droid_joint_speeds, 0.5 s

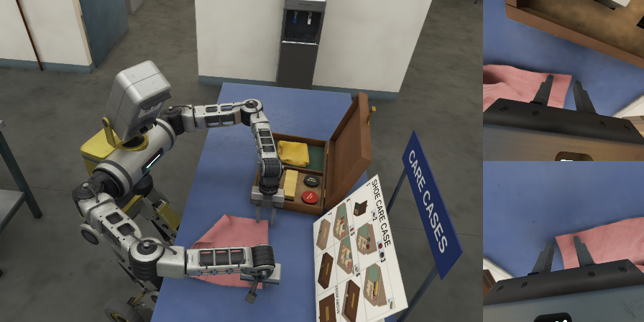R joints 94 24 -98 56 111 -84 -78, 568 -143 18, -8 24 -97, -95 -31 0, 40. L joints 97 33 -99 92 100 -71 -15, 494 87 20, 8 -23 -97, 95 30 0, 40. Torso joints 281. Base. Camera 740 -721 1037, -29 69 -66, 91 42 3

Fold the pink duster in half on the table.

[-0.02, 0.00, 0.00, -0.01, -0.01, 0.02, -0.01, 1.00, -0.02, 0.00, -0.01, 0.00, -0.02, 0.02, 0.00, 1.00, -0.001, 0.000, 0.000, 0.000]
